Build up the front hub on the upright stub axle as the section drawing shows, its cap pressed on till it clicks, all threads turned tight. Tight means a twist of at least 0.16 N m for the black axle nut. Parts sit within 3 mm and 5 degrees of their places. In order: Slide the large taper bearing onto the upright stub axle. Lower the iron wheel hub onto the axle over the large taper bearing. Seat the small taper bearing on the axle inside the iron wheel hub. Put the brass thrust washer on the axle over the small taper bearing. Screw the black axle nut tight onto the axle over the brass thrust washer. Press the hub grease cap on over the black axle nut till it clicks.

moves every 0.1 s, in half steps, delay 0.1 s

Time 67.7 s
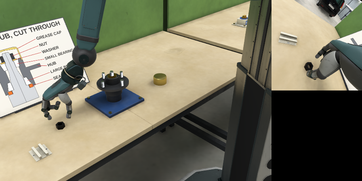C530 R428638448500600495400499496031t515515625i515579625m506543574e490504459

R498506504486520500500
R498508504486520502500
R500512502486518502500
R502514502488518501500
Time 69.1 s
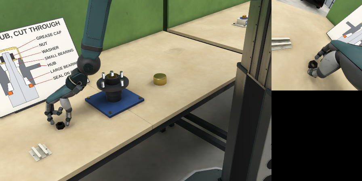C530 R427645448496597478402500520021t515522625i515573625m506543574e492513461

Rt500505500i500496500
Rt500505500i500496500
Rt500505500i500496500
Rt500501500i500495500
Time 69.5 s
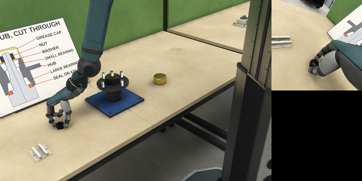C530 R427646448496597478402500520014t515527625i516569625m506543574e492514461

Rt500505498i500496499
Rt501510497i501492498m500500497
Rt501514496i501488497
Rm500500497
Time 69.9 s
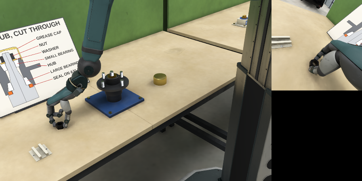C530 R427646448496597478402500520011t515529624i516567625m506544573e492514461

Rt501513497i502487497m500500497
Rm500500497
R500498500m500500497
R500488500
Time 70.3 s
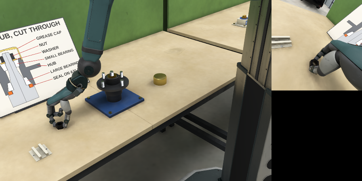C530 R427646448496597478402500520010t515530624i516567626m506544569e492514461

R502478502t501513496m500500497
R513464512500502500500
R527454523500504500500i501487496m500500497
R544444538500506500500
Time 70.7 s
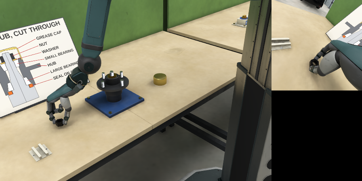C530 R429641450495597478402500521010t515530624i516567626m506544566e490506462

R555438547500510500500
R560434552500510500500m500501498
R562432554500510498500
R562434554500512498500
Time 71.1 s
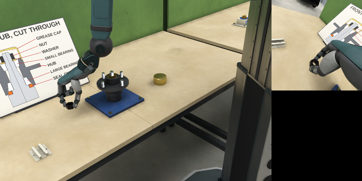C530 R438629458493597478403499526010t515530624i516567625m506544564e490493466

R562434554500512498500
R564438554500514500500
R566440556500514500500
R569448561500516498500
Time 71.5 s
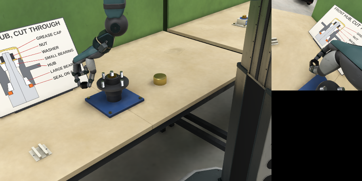C530 R453614471491597479407499536011t515530624i516567625m506545563e492475475

R571458563500518498500
R569476561500518500500
R562494556500516500500
R547510542500512498500
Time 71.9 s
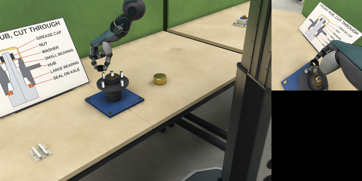C530 R465607481489597480411500545011t515530624i516567625m506545563e495469483

R531520528500508498500
R514516514500504500500
R505506507
Rt502513497
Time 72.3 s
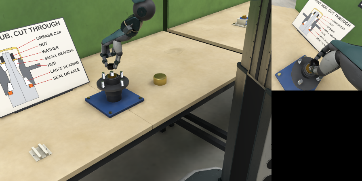C530 R472610488488597481414500551011t515530624i516567625m506545563e495472488

hold
hold
R500504500500500500500
R502508500
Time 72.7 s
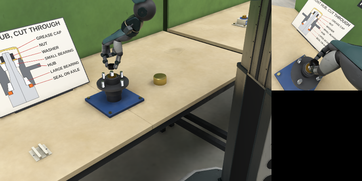C530 R472610488488597481414500551011t515529625i516567625m506545563e495472489

R502512500
R500514502
R500518502
R500518500
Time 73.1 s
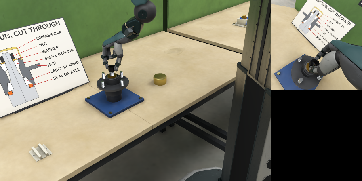C530 R473612488488597481414500551011t515529625i516567625m506545563e495474489

R500518500
R502518498
R502512500
Rt501512496
